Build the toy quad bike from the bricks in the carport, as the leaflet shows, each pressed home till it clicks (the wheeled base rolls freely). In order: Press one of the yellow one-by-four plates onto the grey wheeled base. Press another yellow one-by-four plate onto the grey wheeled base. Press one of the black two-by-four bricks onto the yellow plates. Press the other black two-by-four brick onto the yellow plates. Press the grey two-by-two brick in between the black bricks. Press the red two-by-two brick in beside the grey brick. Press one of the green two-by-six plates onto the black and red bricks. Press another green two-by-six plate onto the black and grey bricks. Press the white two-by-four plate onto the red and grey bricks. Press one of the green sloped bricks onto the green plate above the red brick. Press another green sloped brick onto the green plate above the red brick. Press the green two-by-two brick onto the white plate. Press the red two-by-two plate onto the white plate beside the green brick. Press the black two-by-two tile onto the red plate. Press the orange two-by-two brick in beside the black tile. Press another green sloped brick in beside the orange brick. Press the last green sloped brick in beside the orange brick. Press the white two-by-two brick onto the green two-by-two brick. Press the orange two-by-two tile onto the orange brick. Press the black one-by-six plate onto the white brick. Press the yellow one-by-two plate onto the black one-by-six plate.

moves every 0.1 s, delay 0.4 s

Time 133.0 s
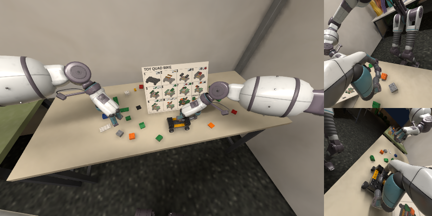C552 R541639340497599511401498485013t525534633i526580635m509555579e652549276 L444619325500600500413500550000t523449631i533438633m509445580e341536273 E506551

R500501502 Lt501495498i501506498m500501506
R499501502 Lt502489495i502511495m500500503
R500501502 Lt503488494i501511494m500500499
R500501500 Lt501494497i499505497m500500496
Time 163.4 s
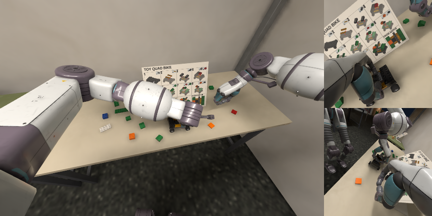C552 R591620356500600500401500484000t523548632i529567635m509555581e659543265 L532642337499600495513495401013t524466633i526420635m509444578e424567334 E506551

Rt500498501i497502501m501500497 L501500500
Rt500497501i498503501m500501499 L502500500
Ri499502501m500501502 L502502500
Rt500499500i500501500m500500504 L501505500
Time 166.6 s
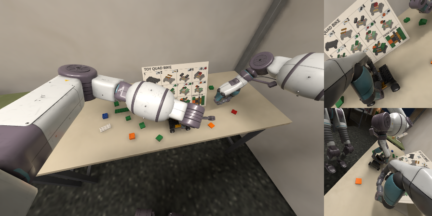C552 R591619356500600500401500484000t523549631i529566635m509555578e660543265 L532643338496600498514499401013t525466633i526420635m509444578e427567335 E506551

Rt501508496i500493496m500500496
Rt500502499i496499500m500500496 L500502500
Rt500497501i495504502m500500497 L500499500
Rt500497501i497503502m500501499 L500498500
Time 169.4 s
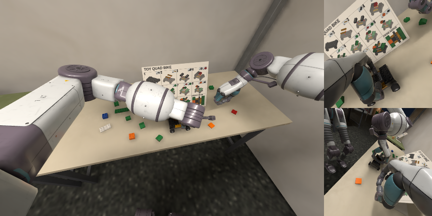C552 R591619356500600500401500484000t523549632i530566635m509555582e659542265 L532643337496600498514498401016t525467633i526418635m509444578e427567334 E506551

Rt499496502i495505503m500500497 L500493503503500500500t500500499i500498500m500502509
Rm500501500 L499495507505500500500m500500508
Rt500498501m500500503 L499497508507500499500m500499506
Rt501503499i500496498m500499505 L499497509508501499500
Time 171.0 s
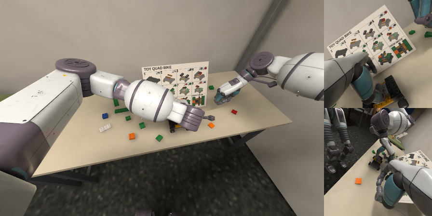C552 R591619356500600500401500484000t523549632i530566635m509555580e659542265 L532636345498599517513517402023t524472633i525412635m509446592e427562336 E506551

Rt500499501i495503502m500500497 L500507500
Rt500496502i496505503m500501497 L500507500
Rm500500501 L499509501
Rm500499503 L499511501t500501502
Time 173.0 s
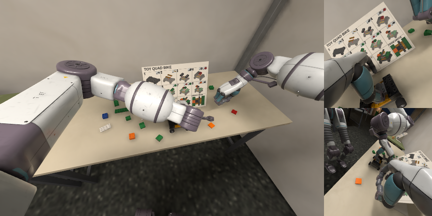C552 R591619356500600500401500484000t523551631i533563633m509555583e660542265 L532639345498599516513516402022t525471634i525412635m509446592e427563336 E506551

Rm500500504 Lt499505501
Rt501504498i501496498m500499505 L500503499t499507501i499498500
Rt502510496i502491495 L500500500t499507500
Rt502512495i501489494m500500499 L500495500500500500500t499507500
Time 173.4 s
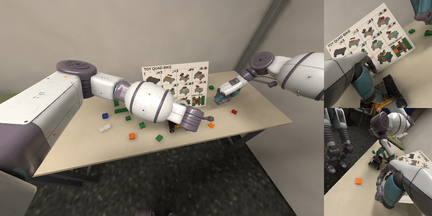C552 R591619356500600500401500484000t523549631i530566634m509556578e660542265 L531638345498599517513517402024t525473635i525412635m509446592e427563335 E506551

Rt501507497i499494497m500500496 L500490500e500492501
Rt500502499i496499500 L495486501500501500500t500499499e493487501
Rt500497501i495504502m500500497 L484485502500505501500t500495498e478483498
Rt500497501i498503501m500501499 L469488504499508501500e458481493
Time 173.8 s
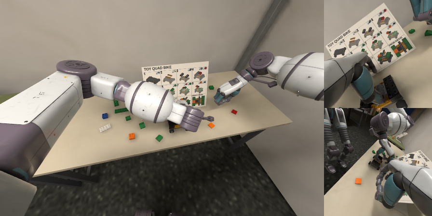C552 R591619355500600500401500484000t523551631i533564633m509555583e660542265 L531638345498599517513517402028t524477635i525410635m509446592e427563335 E506551

Rm500500502 L455491507499511501500t500497499e441478486
Rt501500500i500499500m500500505 L447495508498513502500e431478479
Rt502506497i501494497m500499505 L444498508498514502500e427477472
Rt503511495i502489494m500500502 L444499508498514502500e428478466
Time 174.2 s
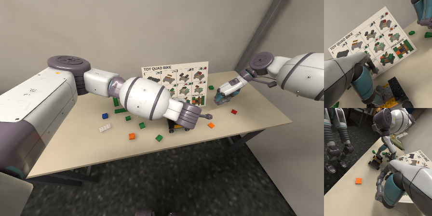C552 R591620356500600500401500484000t522550631i530566635m509555579e659543265 L527633346498599517509517402028t524476634i525410635m509446592e423559335 E506551

Rm500501497 L444500507498514502500e429481460
Rt501505498i498496498m500500496 L444500508498514502500e432483455
Rt500499500i495502501m500500497 L443500508498514501500e437484450
Rt500497501i495505502m500501497 L443499508498514501500e440485446
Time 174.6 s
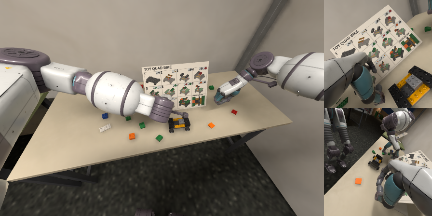C552 R591619356500600500401500484000t523550631i531565634m509555583e660542265 L506631349498599515490515402026t524474633i525410635m509446592e398550328 E506551

Rm500501500 L443500508498514501500e445486444
Rm500499503 L444500510498514501500e452486445
Rt500503499i500496498m500499505 L445500513498516501500e461488448
Rt501509496i501491495 L449500518497517501500e472486458
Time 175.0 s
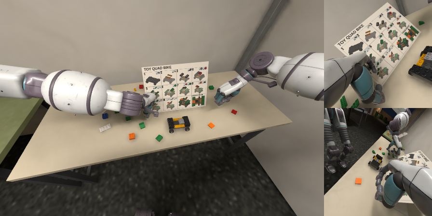C552 R591620356500600500401500484000t523550631i531565634m509555580e660542265 L484631352498599513470512405026t524474633i525410635m509446592e371542311 E506551

Rt502512494i501489493m500501500 L455501527497518502500
Rt502507496i501493496m500500496 L463500534497519501500
Rt501502499i497499500 L476501536497517501500
Rt500497501i495504502m500500497 L486499537498515501500
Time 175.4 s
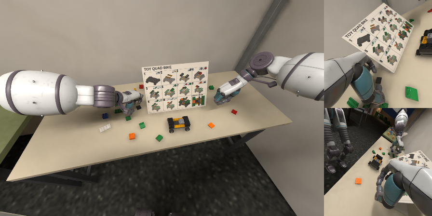C552 R591619356500600500401500485000t523550631i530566634m509555582e660543265 L461631356498599511450509414026t524474633i525410635m509446592e351537289 E506551

Rt500497501i496504502 L492500537498514501500e516488522
Rm500500502e500502500 L497499541499514501500e515505523
Rt500501499i500499499m500499505 L501500543498514501500e517521526
Rt501507497i501493496e500498500 L505500547498515501500e521525530
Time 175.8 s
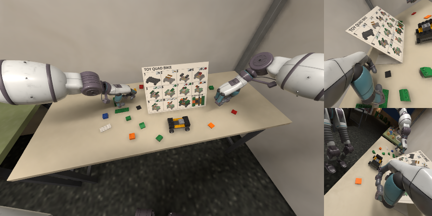C552 R591620356500600500401500484000t523551631i532564634m509555579e660543265 L449632369499600507430505428026t524474633i525410635m509446592e347530283 E506551

Rt503512494i501488493m500500501 L508501550498516501500
Rt502509496i501491495m500500497 L511499554499517500500
Rt501504498i498497498 L512502554498518501500
Rt501499500i496503501m500500496 L511502555499517501500e547522542
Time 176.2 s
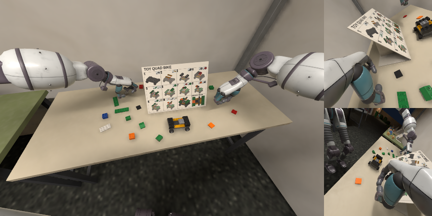C552 R591619355500600500401500484000t523549631i530566634m509555582e660542265 L448630386499600505417502444026t524474633i525410635m509446592e354529293 E506551

Rt500497501i496504502m500501497 L511502556499517500500e556520544
Rt500497501i499502501m500501501 L510507552499516500500e562521543
Rm500500504 L509512546499514501500
Rt501504498i500495497m500499505 L507517535500511501500
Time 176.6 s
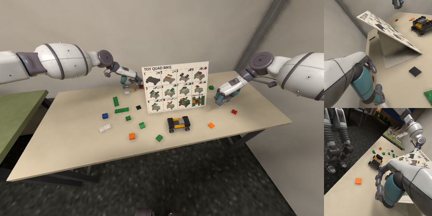C552 R591620356500600500401500484000t523551631i532564633m509555580e659542265 L452631408500600502406500466026t524474633i525410635m509446592e368541308 E506551

Rt502510496i501490495 L503520518
Rt503512495i501489494m500500499 L499520505
Rt502507497i501493497m500500496 L497511500
Rt501502499i498499499
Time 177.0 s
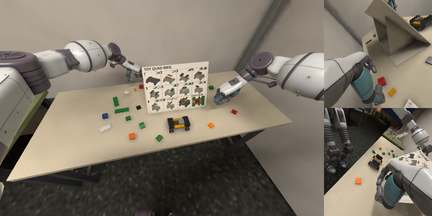C552 R591620356500600500401500484000t523549632i530567635m509555581e659542265 L456634428501600500401501487026t524474633i525410635m509446592e392550325 E506551

Rt500497501i495504502m500500497 L500499500500500501500
Rt500497501m500501499
Rm500501502
Rt500500499i500499500m500500505 L502503501500501500500
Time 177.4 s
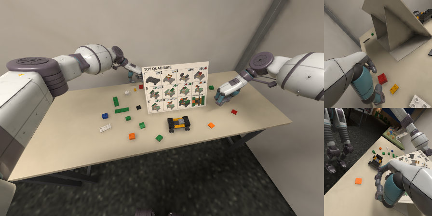C552 R591620356500600500401500484000t523551631i533563633m509555580e660542265 L457640431501600500400501490026t524474633i525410635m509446592e402557329 E506551

Rt501506497i501494497 L509510501500503500500
Rt502511494i502490493m500500501 L515518500500505500500
Ri502491494m500501497 L513521500
Rt501504498i499496498m500500496 L507519500500502500500e513508503
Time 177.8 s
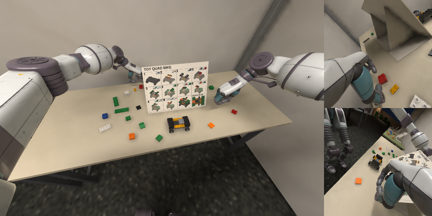C552 R591620356500600500401500484000t523548632i529567635m509555580e659542265 L457640431500600500400500490026t524474633i525410635m509446592e402556329 E506551

Rt500499500i496502501m500500497 L502515501
Rt500496502i495505503m500501497 L500512500
Rt500497501i498503501m500500501 L500508499
Rm500499504
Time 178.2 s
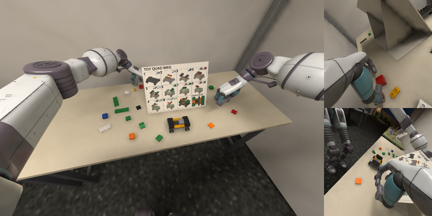C552 R591620356500600500401500484000t523552630i535562632m509556581e659542265 L461647431500600500400500495026t524474633i525410635m509446592e408561331 E506551

Rt501504499i500496498m500499505
Rt502510496i501491495
Rt502512494i501489494m500500499 Lt500497500i500503500
Rt501507496i500493496m500500496 Lt500495500i501505500
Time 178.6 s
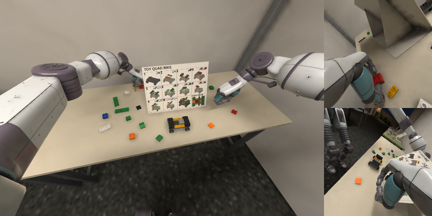C552 R591620356500600500401500484000t523548632i530567635m509556579e659542265 L462651431500600500400500496026t524474633i525410635m509446592e411563331 E506551

Rt500502499i497499499
Rt500497501i495504502m500500497 Lt500497500i501505500
Rt500497501i498503501m500501499 Lt500498500i500505500
Rm500500502 Lt500498500i500505500
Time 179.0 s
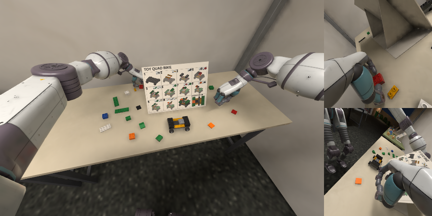C552 R591620356500600500401500484000t523551631i534563633m509555582e659542265 L462651431500600500400500496024t524473633i525411635m509446592e411563331 E506551

Rt501500500i500499500m500500505 Lt500498500i500505500
Rt502506497i501494497 Lt500500499i500501500
Rt502512495i501489494m500500502 Lt501495498i501505498m500500498
Rt502511495m500500497 Lt501489496i502510495m500501496
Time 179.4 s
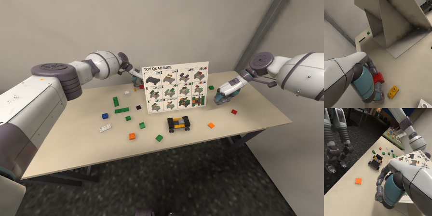C552 R591620356500600500401500484000t523549632i530567635m509555579e659542265 L462651431500600500400500496016t524468633i526418635m509446592e411563331 E506551

Rt501505498i499496498 Lt501488496i502512494
Rt500499500i495502501m500500496 Lt501487496i502514495m500500496
Rt500497501i496504502m500501497 Lm500500496
Rt500497501m500500501 Lt501487495m500500496
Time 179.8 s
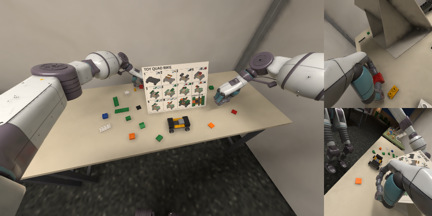C552 R591620356500600500401500484000t523551631i533563633m509555583e659542265 L462651431500600500400500496014t524467633i526420635m509446591e411563331 E506551

Rm500500504 Li503514494m500500496
Rt501503498i500497498m500499505
Rt502509496i501492495 Lm500500496
Rt502512494i501489493m500500499
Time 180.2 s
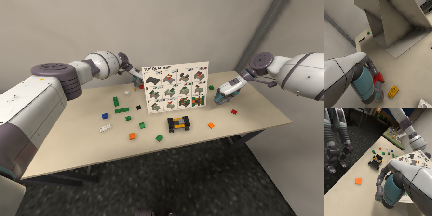C552 R591620356500600500401500484000t523549632i530566635m509556578e659542265 L462651431500600500400500496013t524466633i526420636m509446586e411563331 E506551

Rt501507496i500493496m500500496 L500499500
Rt500502499i497499500 L500496500m500499498
Rt500497501i495504502m500500497 L500492501
Rt500497501i497504501m500501499 L500490501
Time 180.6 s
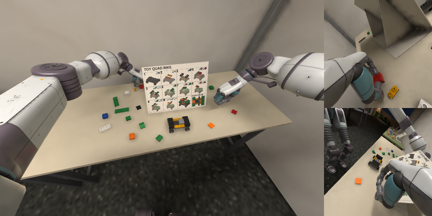C552 R591620356500600500401500484000t523551631i531564634m509555583e659542265 L462651431500600500400500496013t525466633i527420636m509446581e411563331 E506551

Ri499502501m500500502 L500490500
Rt501500500i500499500m500500505 L499490499
Rt501506498i501494497 L499486500
Rt503512495i502489494m500500501 L500477501
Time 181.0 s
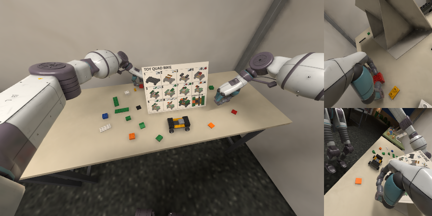C552 R591620356500600500401500484000t523550631i530566634m509555579e659542265 L462649431500600500400500496013t525466633i527420636m509445579e411562331 E506551

Rt502511495m500501497 L500469496500499500500e482478497
Rt501505498i498496498m500500496 L497467485500496501500
Rt500499500i495502501m500500497 L491471472499491501500
Rt500496501i495504502m500501497 L488479460498487501500
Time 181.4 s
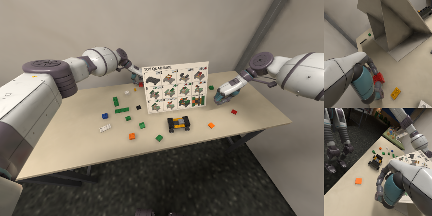C552 R591620356500600500401500484000t523550631i530565634m509555583e659542265 L462644431500600500400500496013t525466633i527420636m509445579e408560331 E506551

Rm500500501 L486488451498485501500e439473464
Rm500499504 L486494447498484501500e444474463
Rt501503498i501497498m500499505 L486497446498484500500e449476461
Rt502509496i501492495 L486500445497484500500e455480461
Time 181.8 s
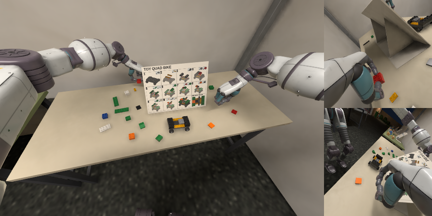C552 R591619356500600500401500485000t523550631i531565634m509555579e659542265 L460631423498600499401498487013t524466633i527420636m509445579e395550327 E506551

Rt502512494i501489493m500500499 L486499446498484501500e460478461
Rt501507497i500494496m500500496 L486499446498483502500
Rt500502499i497499500 L487501445498483502500
Rt500497501i495504502m500500497 L490500445498483502500
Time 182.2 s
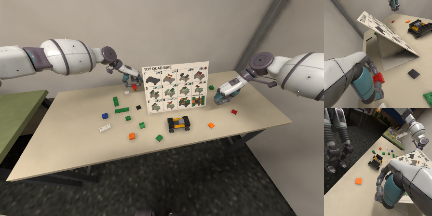C552 R591620355500600500401500484000t523549631i530565634m509555583e659542265 L454630402496600497406496465013t524466633i527420636m509445579e372539312 E506551

Ri497503502m500501499 L495500446497482502500e472503463
Rt500498501m500500502 L503500448497480503500e477513468
Rm500500505 L512502451497479504500e486513480
Rt501505498i501495497 L526498458499478504500
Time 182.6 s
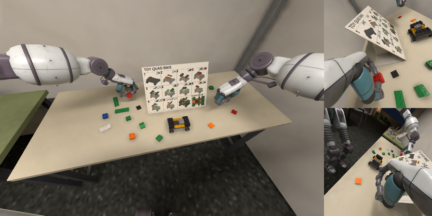C552 R591620356500600500401500484000t523551631i531564634m509555579e659542265 L448630380495600494418492444013t524466633i527420636m509445579e357531297 E506551

Rt502511495i502490494m500500502 L538501464499479504500
Rt502511495i501490494m500500498 L549501473499480505500
Rt501505498i498496498m500500496 L553500481498482505500e538501550
Rt501500500i496502501 L556500486499483504500e547497556
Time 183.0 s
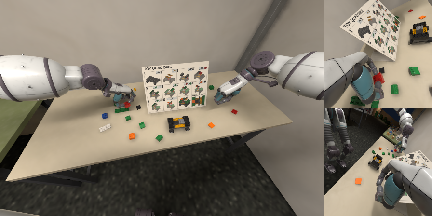C552 R591619356500600501401500484000t523549632i530567635m509555582e660542265 L450629358493599489437487423013t524466633i527420636m509445579e348534284 E506551

Rt500496501i496504502m500500497 L556501488499484504500e552500556
Rm500501500 L557501489499484504500e558503555
Rm500500503 L556500489499485504500e565503552
Rt501503499i500497498m500499505 L556500489500485504500t502487495i501514493m500499500e569503548
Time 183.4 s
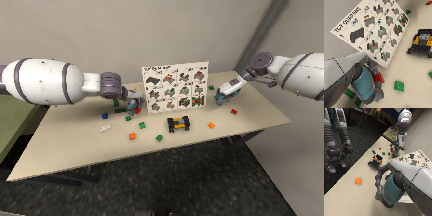C552 R591620356500600500401500484000t522552631i532564634m509555580e659542265 L469629347490598486461483409013t524466633i527420636m509445579e356535296 E506551

Rt502509496i501492495 L556501488500485504500e571505543
Rt503512494i501488493m500501500 L556501488500485505500e576506539
Rt502508496i501493496m500500496 L555502489500485505500e576506533
Rt502503499i501497499m500500496 L552505489500486505500e576503526
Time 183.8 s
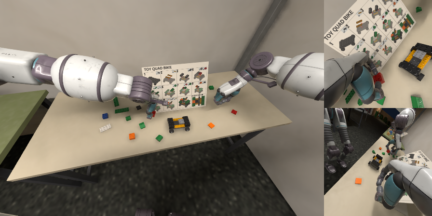C552 R591620356500600500401500484000t522548632i530567635m509555581e659542265 L491630343488598483484481403013t524466633i527420636m509445579e379536318 E506551

Rt501498501i501502501m500500497 L544507491500488504500e566502518
Rt500497501i498503501m500501498 L527513494500493502500e541505510
Rm500500502 L511516497500497501500
Rm500500504 L502510500
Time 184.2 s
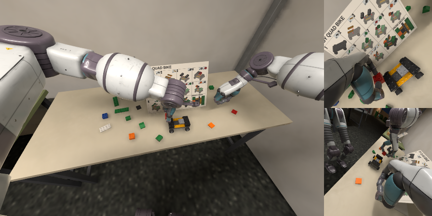C552 R591619355500600500401500484000t523551631i530564634m509555581e659542265 L514630337486597480506481402013t525466634i526420636m509444579e409538333 E506551

Rt502506497i501494497m500499505
Rt503511495i502489494m500500502
Rt502511495i501489494m500501498
Rt501505498i498495498m500500496 L499501500
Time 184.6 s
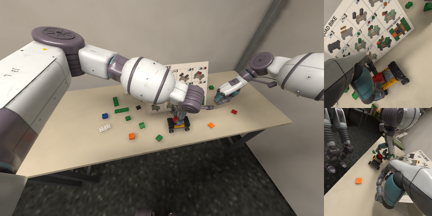C552 R591620355500600500401500484000t523548632i529567635m509555580e659542265 L523635335485597479516481403014t525466634i526420636m509444579e427540338 E506551

Rt500501500i495502501m500500497 L498503501501502501500
Rt500497501i495505502m500500497 L498505502501503502500
Rt500497501m500501500 L499507502
Rm500500503 L500507501
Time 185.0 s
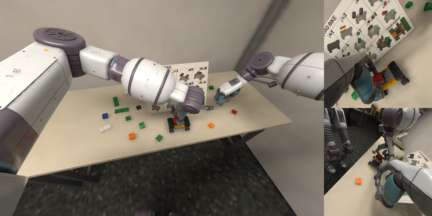C552 R591620356500600500401500484000t523552631i535562633m509555581e659542265 L523635336485597479516481403014t525466634i526420636m509444579e428541338 E506551

Rt501502499i501497499m500499505
Rt502508496i502491495 L501501500
Rt503512494i501488493m500501500 L502500500
Rt502508496i500493496m500500496 L502500500500500498500
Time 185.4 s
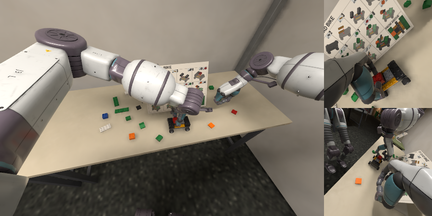C552 R591620356500600500401500484000t523549632i529567635m509556579e659542265 L523638336483596480514482403014t525466634i526420636m509444579e428541338 E506551

Rt501503498i497499499m500500496 L500501500501500494500
Rt500498501i495504502m500500497 L498503500501500490500
Rt500497501m500501499 L497504500501500488500
Ri499502501m500500502 L497504500501500489500e475508493
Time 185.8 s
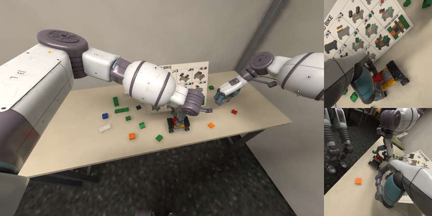C552 R591620356500600500401500484000t524551631i534563633m509555582e659542265 L523638336483597480514482402014t525466634i526420636m509444579e429542338 E506551

Ri500500499m500500504 L498505500501500493500e485503496
Rt501505498i501495497m500499505 L500505500e495503498
Rt502511495i502490494m500500502 L501505499e500503500
Rt502511494i502490494m500500498 L501504500
